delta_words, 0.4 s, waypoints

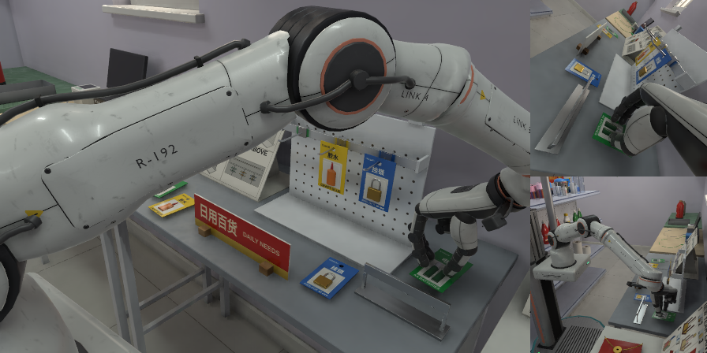R 340 484 641, 8 99 7, -57 -1 82, 25, tips 19 44 177, 33 88 178, 9 93 178, -14 60 80, -31 59 72. Base. Camera 542, 1 43 90, 100 -1 0

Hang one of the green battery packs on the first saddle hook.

R left 89 up 79 near 10 tipaway 17 ccw 2 tipright 18 close 15t504517495i499492498m499493497r500500500l501499500 B500500500
